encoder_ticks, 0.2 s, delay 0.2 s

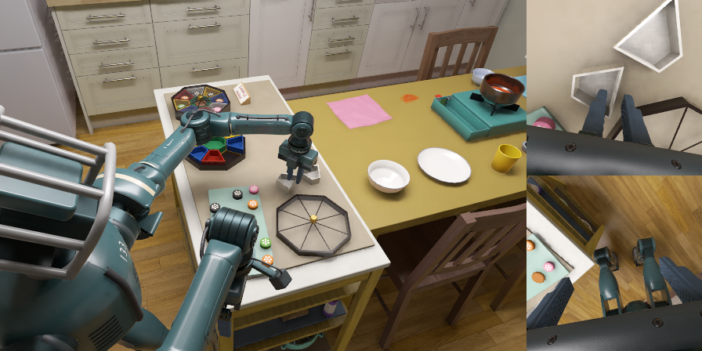R joints 125 11 -87 91 -55 98 -97, 352 21 254, 0 0 -100, 0 -100 0, 110. L joints 87 80 -80 77 88 -97 67, 416 572 59, 0 0 -100, 94 -33 -1, 20. Torso joints 257. Base. Camera 438 -337 937, -10 71 -70, 98 18 5
3470,2178,1054,3089,1421,3161,949,110,3040,2963,1137,2921,3045,944,2808,20,257,0,0,2048

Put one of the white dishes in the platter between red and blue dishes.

3470,2178,1054,3089,1421,3161,949,110,3017,2964,1130,2923,3049,975,2815,20,257,0,0,2048
